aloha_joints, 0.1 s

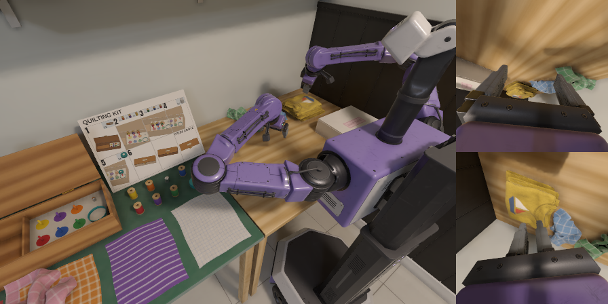R joints 137 27 57 96 -47 -100 58, 557 -165 193, 36 -29 -89, -41 81 -43, 20. L joints 102 69 94 135 -61 -78 35, 414 122 128, 30 -44 -85, 82 57 0, 94. Torso joints 589. Base. Camera -210 636 717, 67 -31 -67, -44 -90 -2
[1.786, 1.209, 1.635, 2.363, -1.059, -1.364, 0.609, 1.00, 2.398, 0.478, 0.992, 1.676, -0.812, -1.739, 1.014, 0.21, 0.589, 0.000, 0.000, 0.000]

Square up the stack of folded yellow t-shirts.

[1.784, 1.212, 1.634, 2.361, -1.059, -1.363, 0.604, 1.00, 2.323, 0.350, 1.000, 1.526, -0.759, -1.770, 1.071, 0.17, 0.590, 0.000, 0.000, 0.000]
